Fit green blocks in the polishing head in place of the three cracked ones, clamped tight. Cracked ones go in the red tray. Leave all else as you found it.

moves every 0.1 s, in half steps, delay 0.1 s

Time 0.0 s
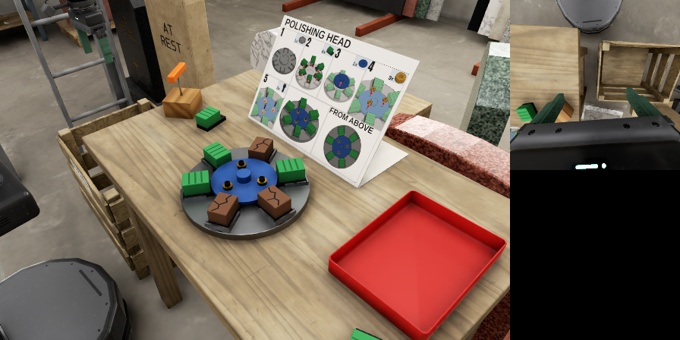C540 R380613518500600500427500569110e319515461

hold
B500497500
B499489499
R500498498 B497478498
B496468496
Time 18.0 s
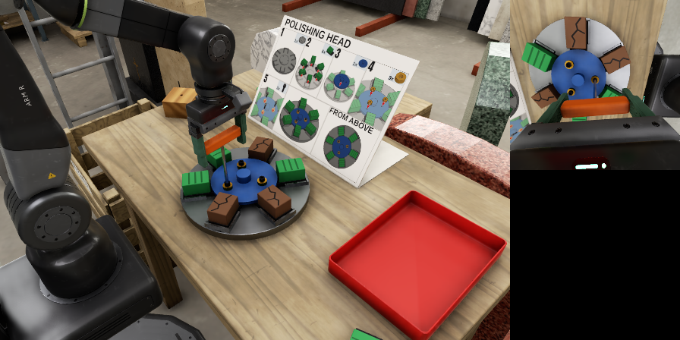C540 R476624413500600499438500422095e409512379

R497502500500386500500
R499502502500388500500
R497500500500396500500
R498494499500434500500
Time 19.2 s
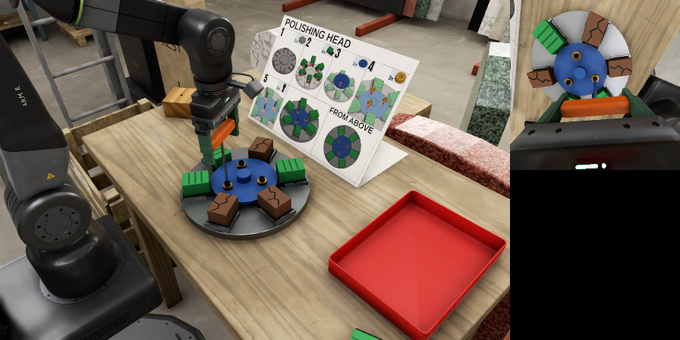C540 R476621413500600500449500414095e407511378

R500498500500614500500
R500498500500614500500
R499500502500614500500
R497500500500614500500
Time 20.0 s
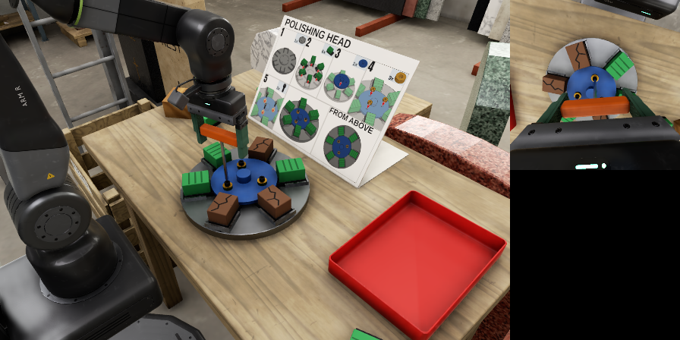C540 R476621413500600500430500571095e407511378

R498500499500614500500
R500500500500614500500
R500500500500614500500
R500498500500614500500
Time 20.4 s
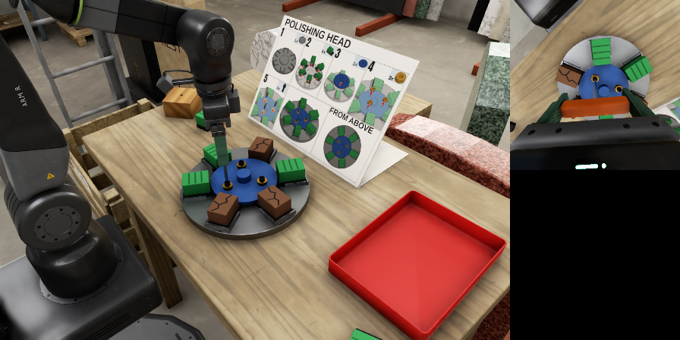C540 R476621413500600500508500600095e407511378

R498498499500614500500
R498500499501614498500
R498500499501614498500
R500500500500614500500
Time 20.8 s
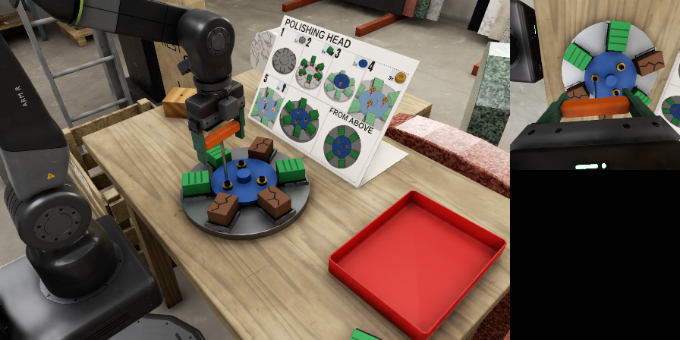C540 R476621413500600500581500559095e407511378

R500502500500608500500
R500506500500582500500
R499508502500550500500
R500512500500524500500
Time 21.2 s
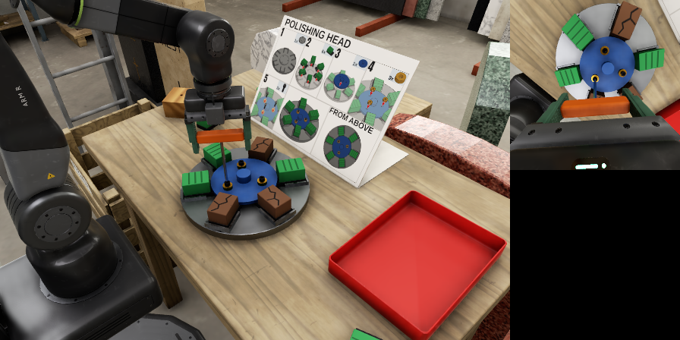C540 R476622413500600500600500498095e407512378

R498514499
hold
R498502499500500500500
hold
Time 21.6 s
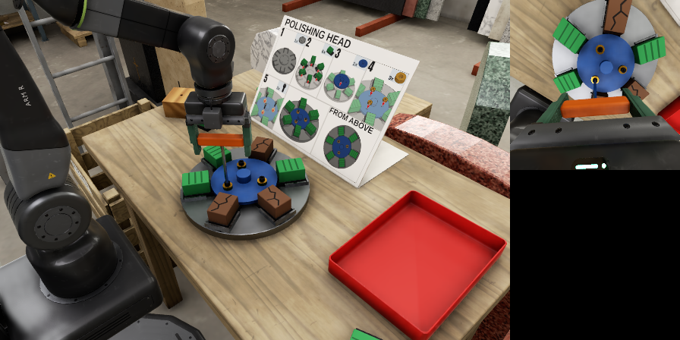C540 R476624413500600500599500487095e409512379

hold
R500502500500452500500
R500502500500402500500
R500502500500384500500
R500502500500382500500
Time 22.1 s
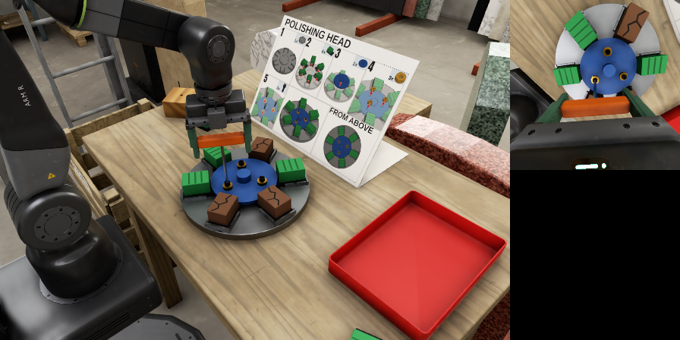C540 R476624413500600500598500522095e409512379

R500502500500380500500
R500502500500380500500
R500502500500382500500
R500502500500382500500
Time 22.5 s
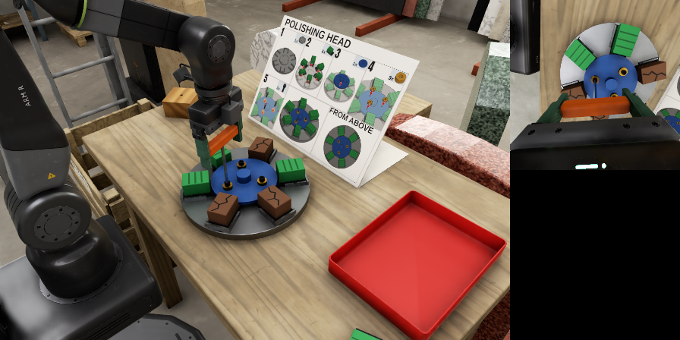C540 R476624413500600500535500594095e409512379

R500502500500380500500
R500502500500380500500
R500502500500380500500
R500502500500380500500
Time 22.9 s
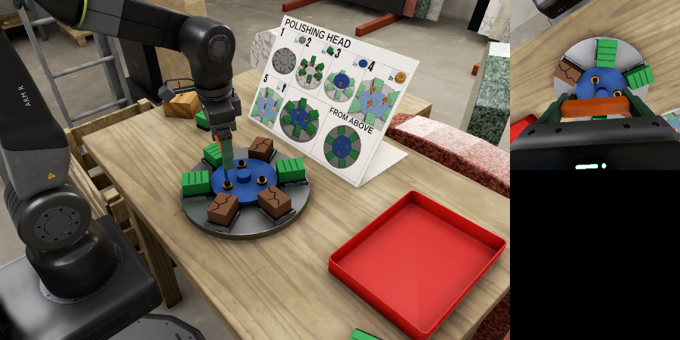C540 R476624413500600500460500591095e409512379

R499502502500382500500
R499502502500382500500
R500502500502380501500
R500502500502380501500
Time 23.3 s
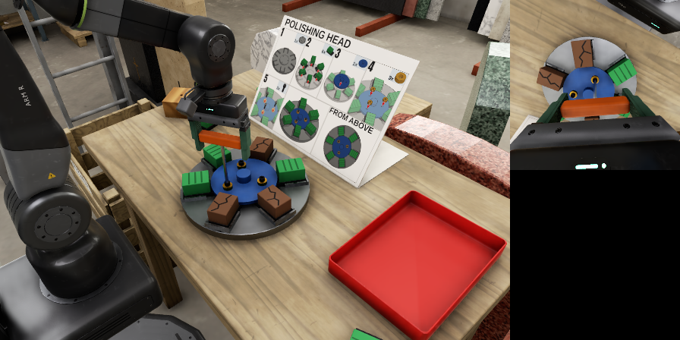C540 R476624413500600499404500527095e409512379

R499502502500382500500
R499502502500382500500
R499502502502380501500
R498502499502380501500
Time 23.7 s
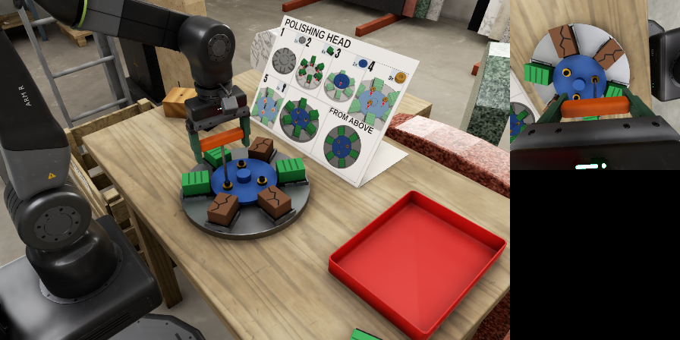C540 R476624413500600499418500443095e409512379

R497502500500380500500
R497502500500382500500
R500502500500382500500
R500500500500388503500
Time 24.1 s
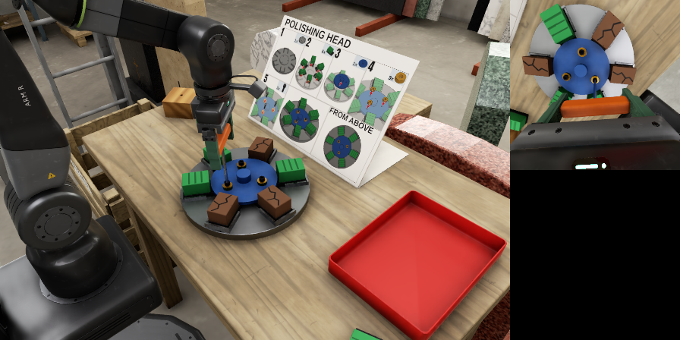C540 R476624413501600500493500400095e408512379

R500494500499430502500
R497486500500482500500
R498482499501542498500
R498486499500590500500
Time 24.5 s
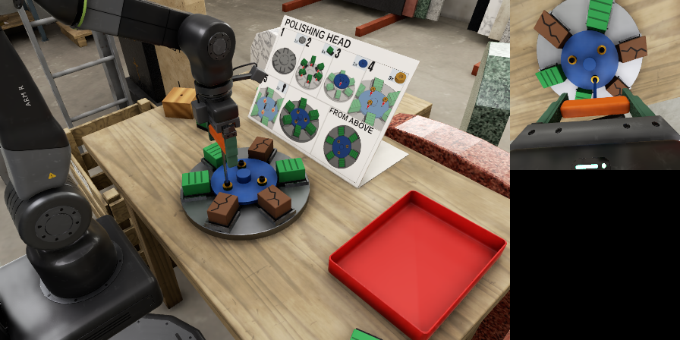C540 R476623413500600499543499410095e408512379

R500492500500612500500
R500496500500614500500
R500498500500614500500
R500500500500614500500
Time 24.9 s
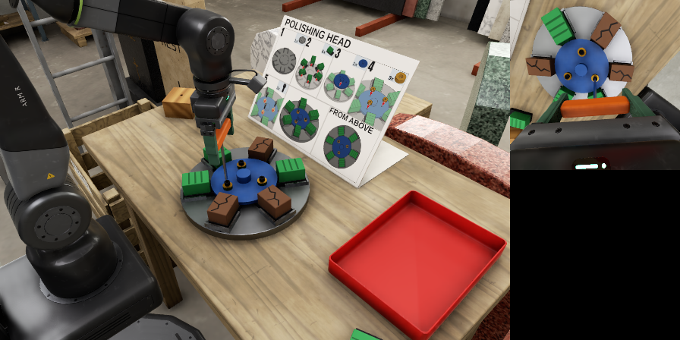C540 R476621413500600500459500409095e407511378

R500500500500614500500
R498500499500614500500
R498500499500614500500
R500500500500614500500
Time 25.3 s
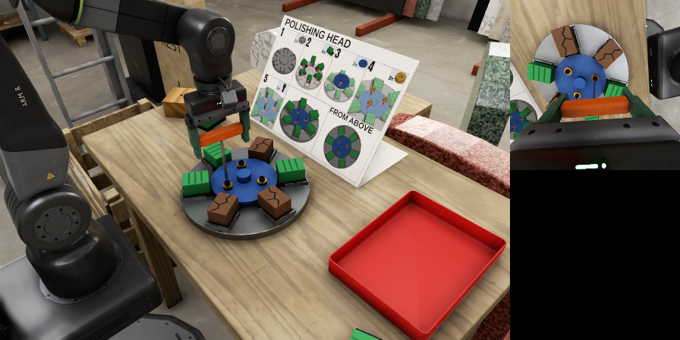C540 R476621413500600500408500462095e407511378

R500498500500614500500
R500498500500614500500
R498498499500614500500
R497500500500614500500
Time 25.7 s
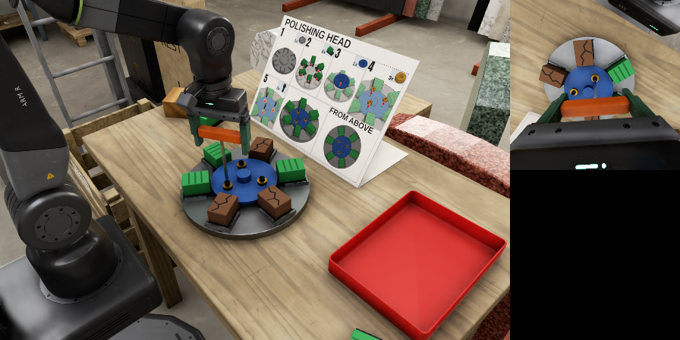C540 R476621413500600500411500545095e407511378

R499500502500614500500
R500500500500614500500
R500498500500614500500
R498498499500614500500
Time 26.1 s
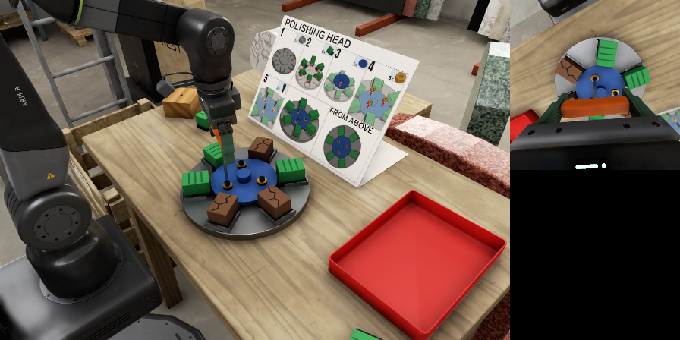C540 R476621413500600500476500597095e407511378

R498498499500614500500
R500500500500614500500
R500500500500614500500
R500500500500614500500
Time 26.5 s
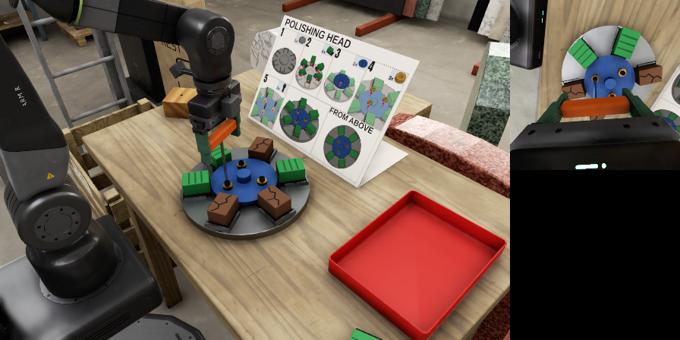C540 R476621413500600500566500575095e407511378

R498500499501614498500
R498502499501608498500
R500506500500582500500
R500508500500550500500
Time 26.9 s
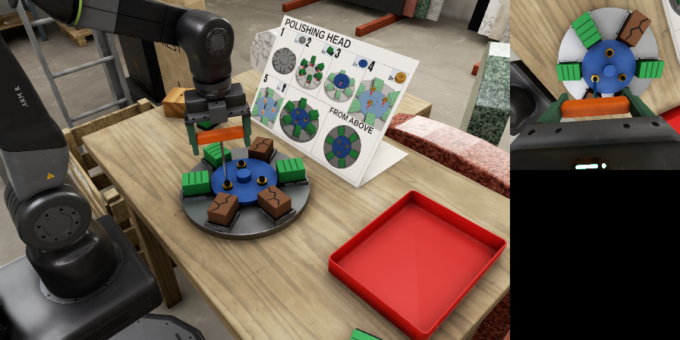C540 R476621413500600500600500503095e407512378

R500512500500524500500
R498512499
R500508500
hold
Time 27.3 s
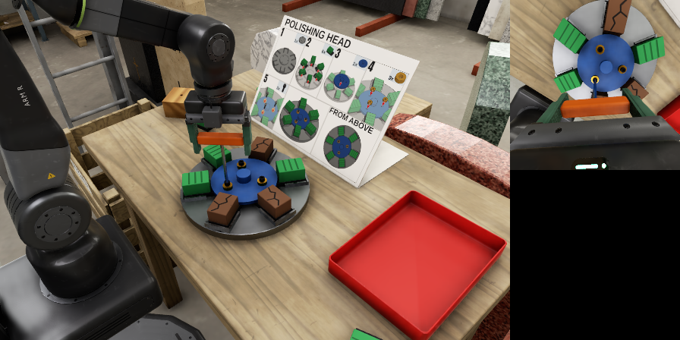C540 R476624413500600500599500487095e408512379

hold
R499502502500452500500
R499502502500402500500
R498502499500384500500
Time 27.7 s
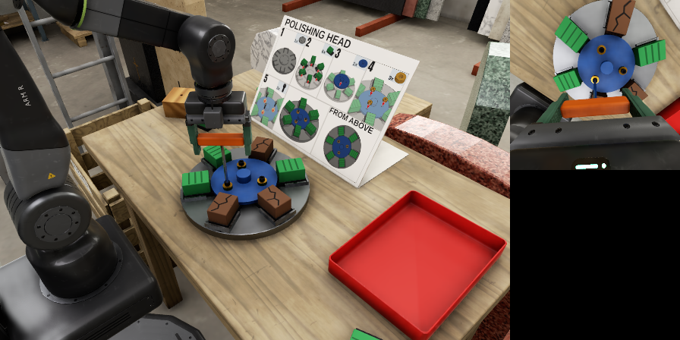C540 R476624413500600500600500501095e409512379

R498502499500382500500
R500502500500382500500
R500502500500382500500
R500502500500382500500
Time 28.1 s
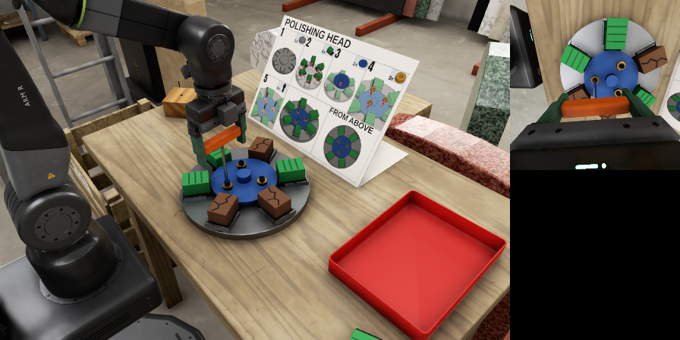C540 R476624413500600500563500577095e408512379

R500502500500382500500
R500502500500380500500
R500502500500380500500
R500502500500382500500
